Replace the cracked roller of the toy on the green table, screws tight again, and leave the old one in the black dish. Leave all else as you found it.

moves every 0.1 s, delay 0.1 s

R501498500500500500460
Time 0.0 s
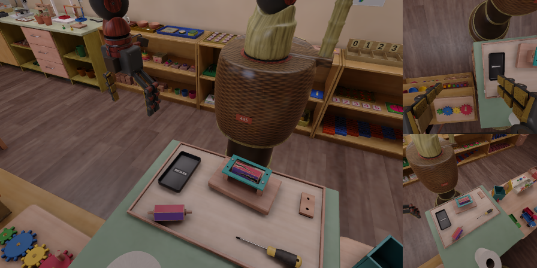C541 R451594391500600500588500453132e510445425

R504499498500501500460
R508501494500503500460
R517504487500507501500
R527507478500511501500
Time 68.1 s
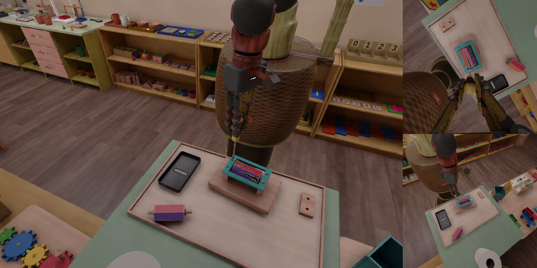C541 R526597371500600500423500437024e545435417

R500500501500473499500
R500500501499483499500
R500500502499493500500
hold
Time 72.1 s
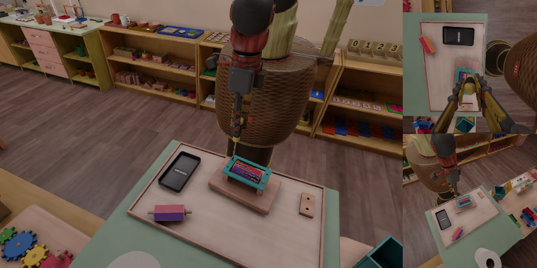C541 R526596371500600500536500593024e545435417

R500501502500477500500
R500501502500453500500
R500501502500443500500
R500501502500442500500
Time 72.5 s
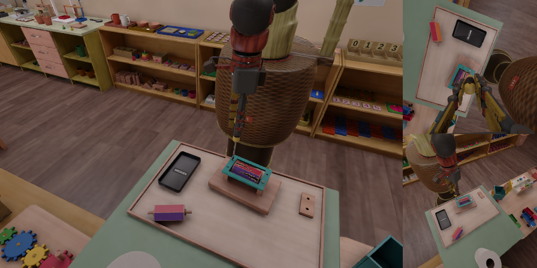C541 R526596371500600500494500600024e544435417

R500501502500442500500
R500501502500445500500
R500501502500465500500
R500501502500486500500
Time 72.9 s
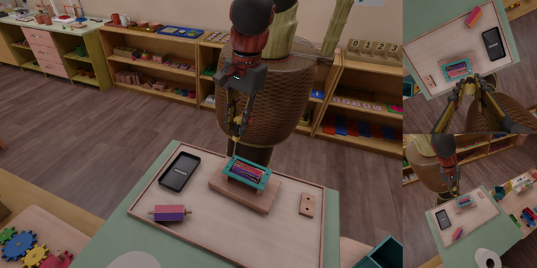C541 R526596371500600500425500567024e544435417

hold
hold
R499497503500499500500
R499494503500502500500
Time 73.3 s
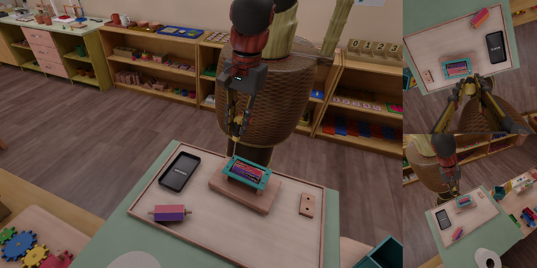C541 R526596371500600500422500562024e544435417

R499494502500524500500
R500497501500547500500
R500499501500559500500
R500499501500561500500
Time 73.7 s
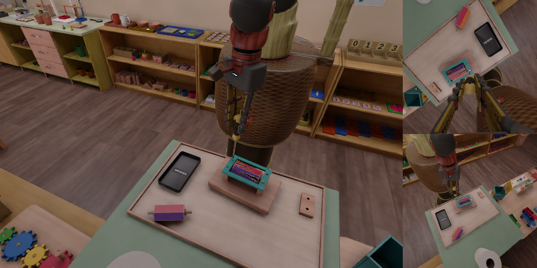C541 R526595371500600500456500590024e545434418

R499498501500562500500
R499498501500562500500
R499498501500562500500
R500499501500562500500
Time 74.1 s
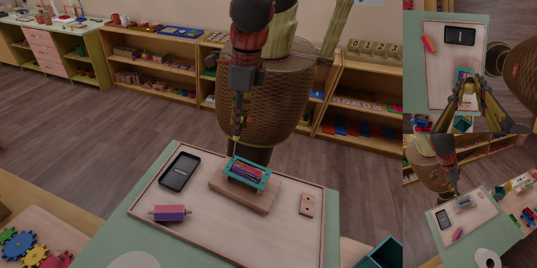C541 R526595371500600500543500590024e545434418

R500499501500562500500
R500499501500562500500
R499498501500562500500
R499498502500562500500
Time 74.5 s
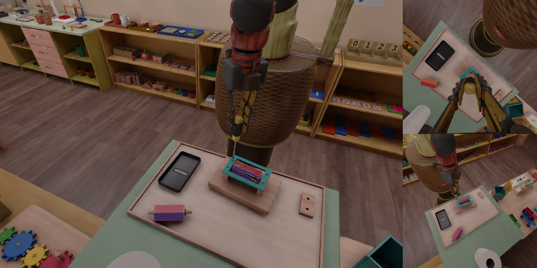C541 R526595371500600500597500523024e545434418

R499499502500562499500
R500499502500562499500
R500499501500562500500
R499498502500561500500
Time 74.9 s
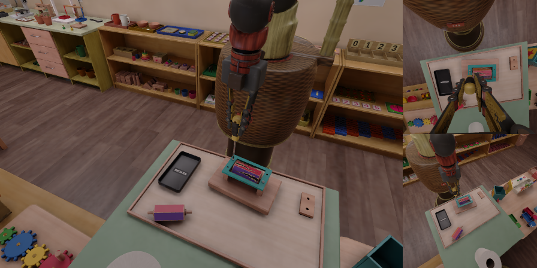C541 R526595371501600500578500438024e545434418

R499498502500561500500
R500498502500562500500
R500499501500562500500
R500499501500562500500
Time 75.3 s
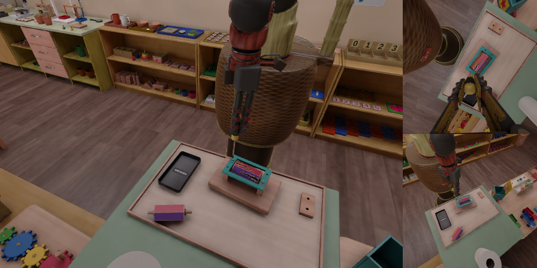C541 R526595371500600500501500400024e545434418

R500500501500562500500
R500501502500558500500
R500503502500534500500
R500503502500508500500
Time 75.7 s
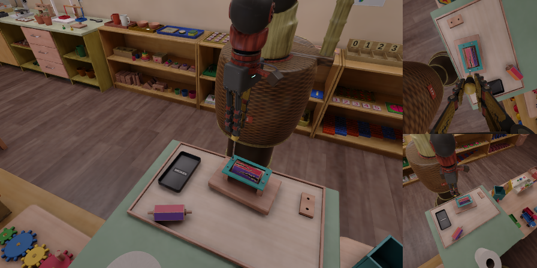C541 R526596371501600500426500432024e544434417

R499502502500490501500
R499501502500481501500
R499501502500478500500
R499501502500477500500
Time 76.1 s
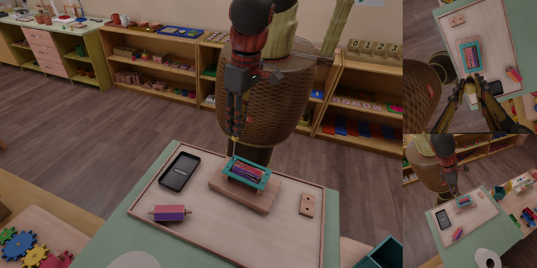C541 R526596371500600500437500422024e544435417

R499501502500473501500
R500501501500467501500
R500501501500456501500
R499501501500446500500
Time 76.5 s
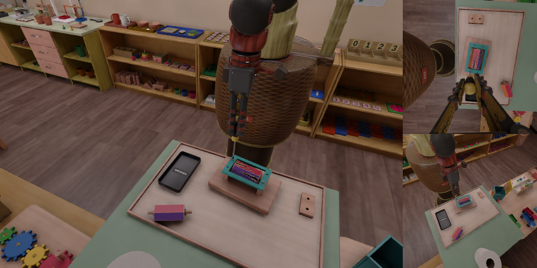C541 R526596371500600500475500403024e544435417

R499501502500441500500
R499501502500440500500
R500501502500440501500
R500501501500440501500
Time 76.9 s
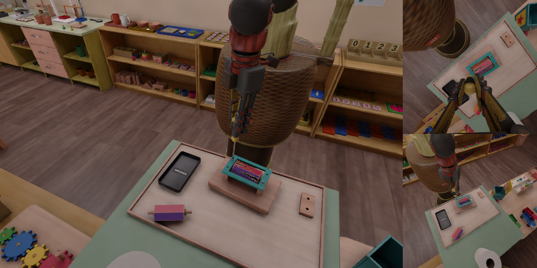C541 R526596371501600500554500416024e544435417

R500501501500440500500
R500501501500440500500
R500501502500440500500
R500500502500439500500
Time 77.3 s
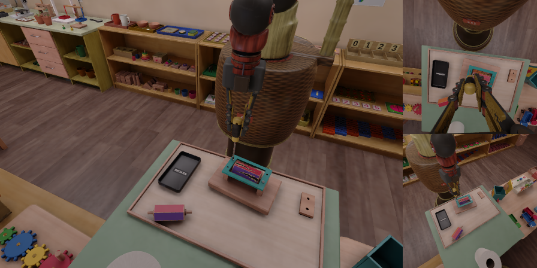C541 R526596371500600500599500486024e544435417

R500500502500440500500
R500500502500440500500
R500500502500440500500
R500500502500440500500
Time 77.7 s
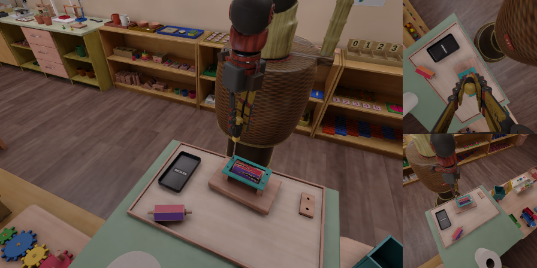C541 R526596371500600499575500566024e544435417

R500500502500440500500
R500500503500440500500
R500500503500440501500
R500500503501440501500
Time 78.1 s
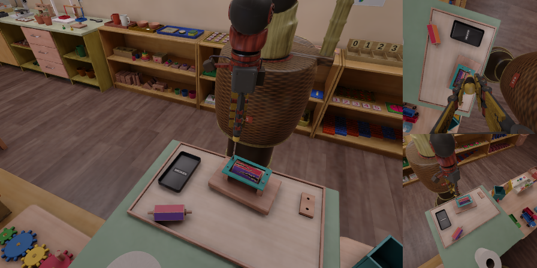C541 R526596371501600499500501600024e544435417

R500500502501440501500
R500500502501443500500
R499500503501463500500
hold
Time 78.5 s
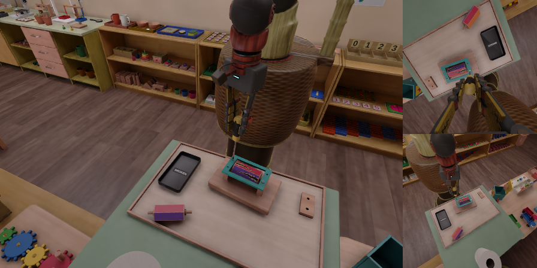C541 R526596371500600499428501569024e544435417

hold
R500500502501499501500
hold
hold
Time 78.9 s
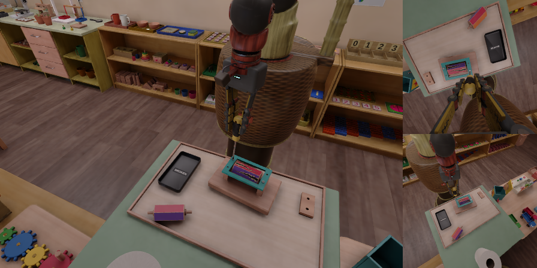C541 R526596371500600499425501566024e544435417

R499497502500498500500
R499494501500502500500
R500494501501523500500
R500496500501547500500
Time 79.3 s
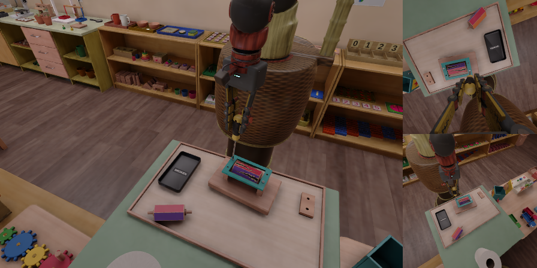C541 R526595371500600499427501569024e545434418

R500498501500559500500
R500499501500562500500
R500499501500562500500
R500499501500562500500
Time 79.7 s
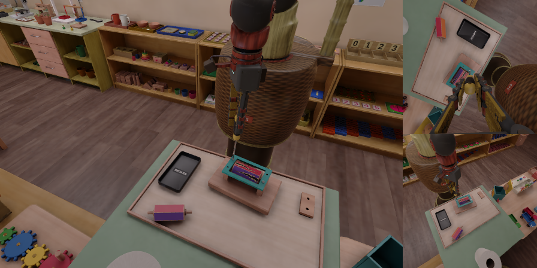C541 R526595371500600500503500600024e545434418

R499498501500562500500
R499498501500562500500
R499498501500562500500
R500499501500561500500
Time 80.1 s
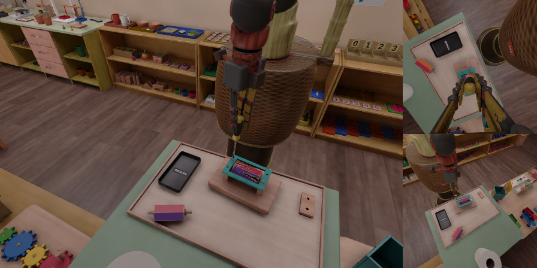C541 R526595371500600500580500560024e545434418

R500499501500561500500
R499499501500562500500
R499498501500562500500
R499498502500562500500
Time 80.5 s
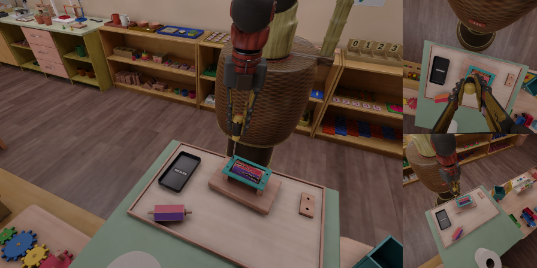C541 R526595371500600500597500475024e545434418

R500498502500562500500
R500499502499562500500
R499499501499562500500
R499499501500562500500
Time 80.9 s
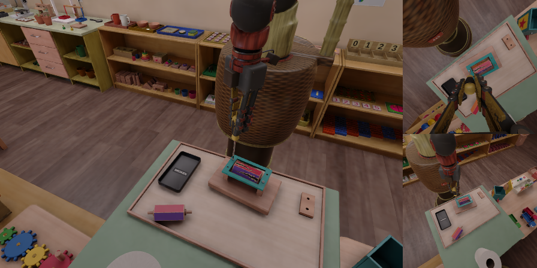C541 R526595371500600500541500409024e545434418

R499498501500562500500
R500499502500562500500
R500500502500562500500
R500501502500557500500
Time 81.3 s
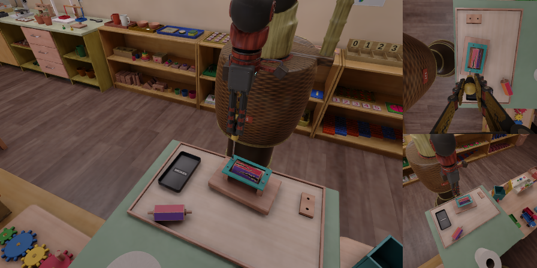C541 R526595371500600500454500411024e545434418

R500502502499534500500
R500503502499508500500
R500502502500490500500
R499501501500482501500
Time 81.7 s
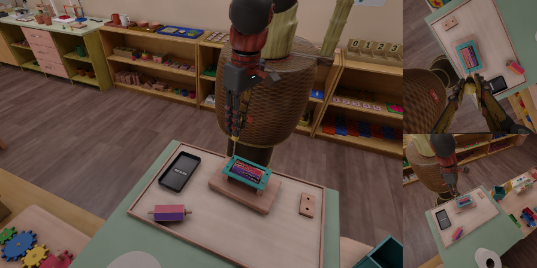C541 R526596371501600500424500435024e544435417

R499500502500478501500
R499500502500477500500
R499500501500473500500
R499500501500467501500
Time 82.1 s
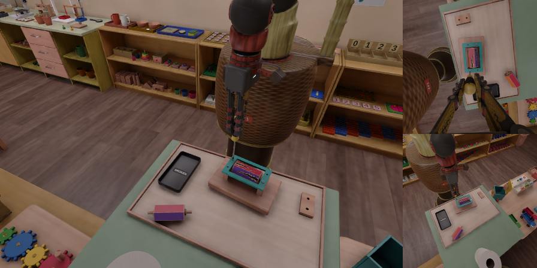C541 R526596371501600500448500415024e544435417

R500500501500456501500
R500500501499446500500
R499500501500440500500
R499500501500439500500
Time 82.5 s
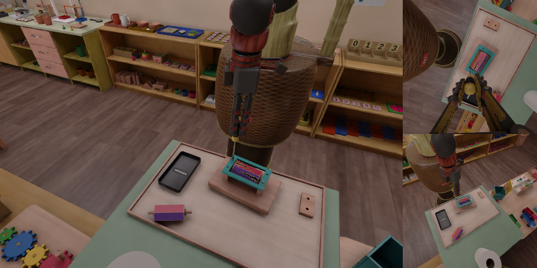C541 R526596371500600500511500401024e544435417

R500500501500440500500
R500500501499440500500
R500500502499440500500
R500500502500440500500
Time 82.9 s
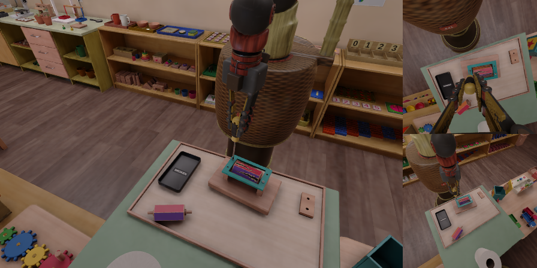C541 R526596371500600500583500444024e544435417

R500500501500440500500
R500500501500439500500
R500500502500439500500
R501500502500440500500
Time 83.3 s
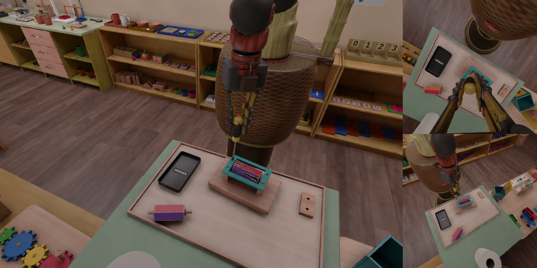C541 R526596371500600500596500526024e544435417

R501500502500440500500
R500500502500439500500
R500500502500439500500
R500500502500440500500
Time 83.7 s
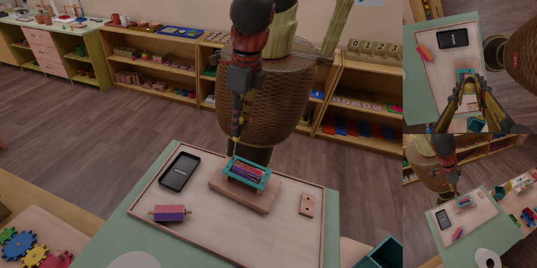C541 R526596371500600500543500590024e544435417

R500500502500440500500
R500500502500440500500
R500500502500439500500
R500500502500443500500
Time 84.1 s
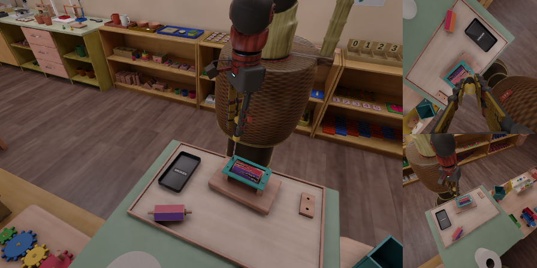C541 R526596371500600500460500592024e544435417

R500500502500463500500
hold
hold
R500500502500499500500
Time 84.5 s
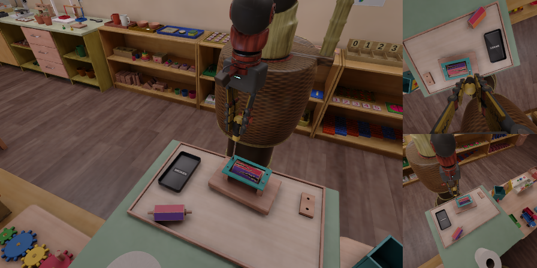C541 R526596371500600500425500567024e544435417

R500499502
R499496502500498500500
R499493501500502500500
R499494501501524500500
R500497501501547500500
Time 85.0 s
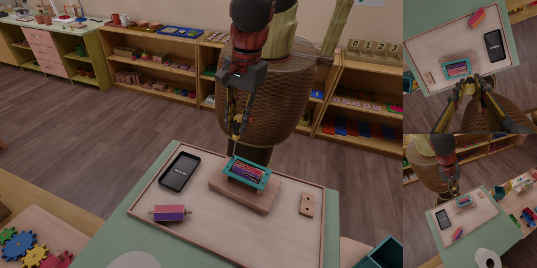C541 R526595371500600500428500570024e545434418

R500499501500559500500
R500498500499561500500
R500498501500562500500
R500498501500562500500
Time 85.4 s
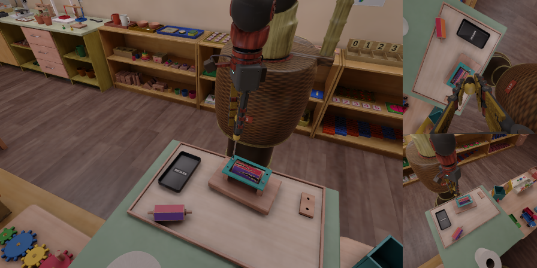C541 R526595371500600500504500600024e545434418

R499499501500562500500
R499499501500562500500
R499499501500562500500
R499498501500562500500
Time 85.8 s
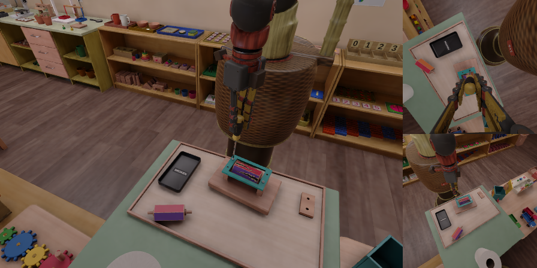C541 R526595371500600500581500559024e545434418

R499498501500562500500
R500498501500562500500
R500499501500561500500
R499499501500561500500
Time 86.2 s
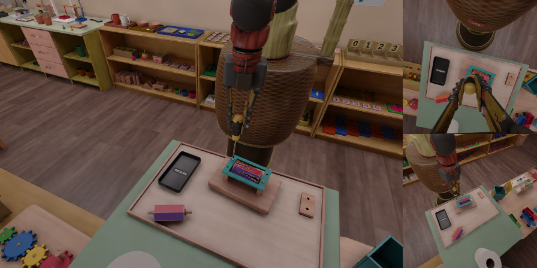C541 R526595371500600500596500474024e545434418

R499499502500562500500
R499498502500562500500
R499498502499562500500
R499498501499562500500
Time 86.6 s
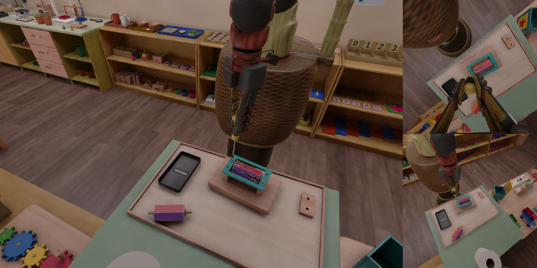C541 R526595371500600500540500408024e545434418

R500499502500562500500
R500499502500562500500
R500500502500562500500
R500501502500557500500
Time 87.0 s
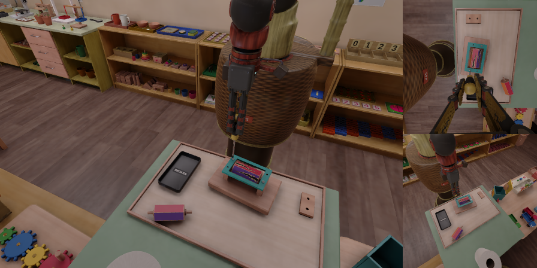C541 R526595371500600500453500412024e545434418

R500503502500534500500
R500503502499508500500
R500501502499490500500
R499500502500482501500
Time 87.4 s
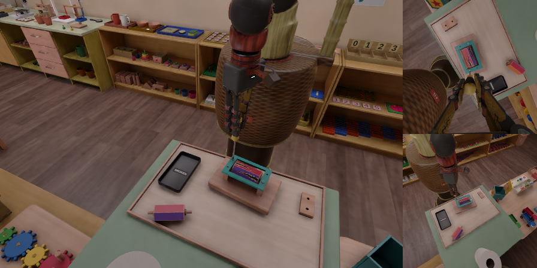C541 R526596371501600500424500435024e544435417

R499500501500479501500
R499500501500477500500
R499500501500473500500
R499500501500467500500
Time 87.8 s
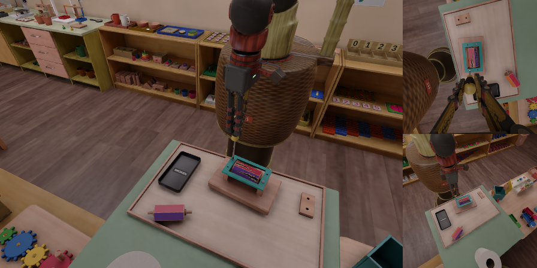C541 R526596371501600500447500415024e544435417

R500500501500456501500
R500500501500446501500
R500500501499441500500
R499500501500440500500
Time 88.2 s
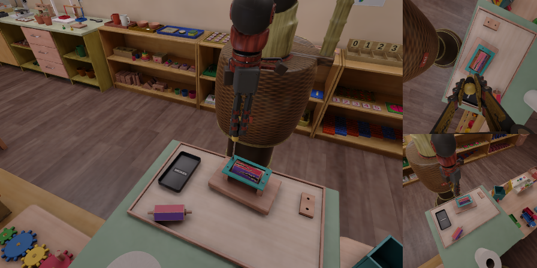C541 R526596371500600500511500401024e544435417

R499500501500440500500
R500500501500440500500
R500500501500439500500
R500500501500439500500
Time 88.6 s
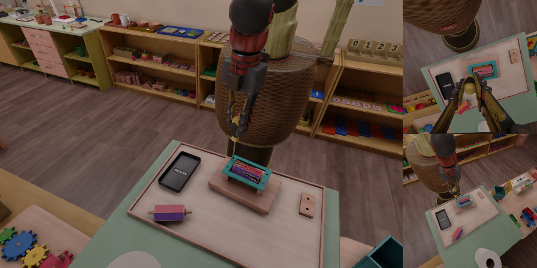C541 R526596371500600500583500443024e544435417

R500500502500440500500
R500499502500440500500
R501499502500440500500
R501499502500440500500
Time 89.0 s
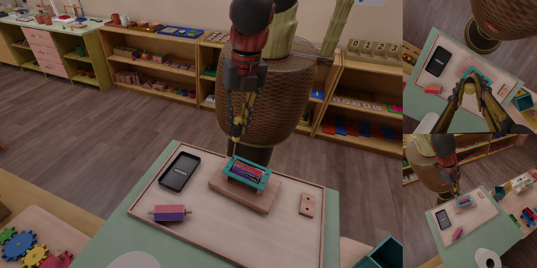C541 R526596371500600500596500527024e544435417

R500499502500440500500
R500499502500440500500
R500499502500441500500
R500499502500441500500
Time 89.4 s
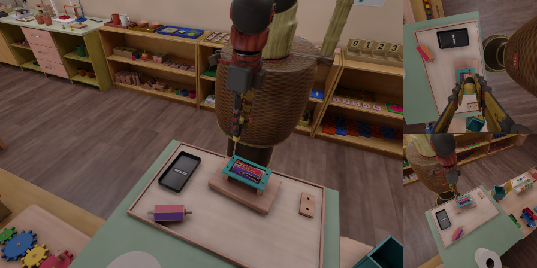C541 R526596371500600499542501591024e545435417

R500499502501440500500
R500499502501440500500
R500499502500440500500
R499499502500445500500
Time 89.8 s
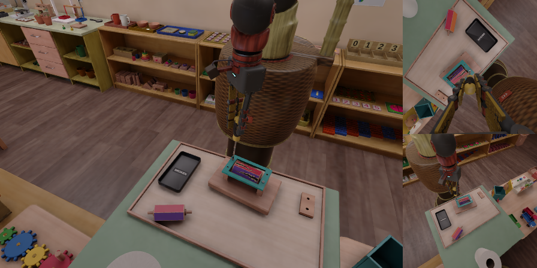C541 R526596371500600500458500591024e545435417

R499499502500465500500
R499499502500486500500
hold
hold
